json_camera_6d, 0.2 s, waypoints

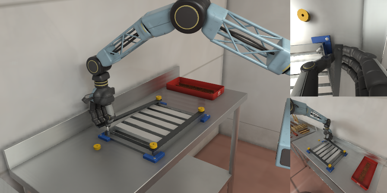R -186 115 1307, 3 92 40, -67 -28 69, 17, tips 0 -22 175, 30 18 178, 0 18 177, -30 18 178. Camera 665, -5 -92 -40
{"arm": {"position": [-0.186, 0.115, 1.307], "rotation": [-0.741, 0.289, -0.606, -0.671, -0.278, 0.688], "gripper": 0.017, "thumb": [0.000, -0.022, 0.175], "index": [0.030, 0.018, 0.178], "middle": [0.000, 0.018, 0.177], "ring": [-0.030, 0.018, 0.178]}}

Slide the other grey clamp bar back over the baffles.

{"arm": {"position": [-0.184, 0.107, 1.299], "rotation": [-0.735, 0.265, -0.624, -0.678, -0.296, 0.673], "gripper": 0.002, "thumb": [0.000, 0.014, 0.156], "index": [0.030, -0.001, 0.170], "middle": [0.000, -0.001, 0.170], "ring": [-0.030, -0.002, 0.169]}}
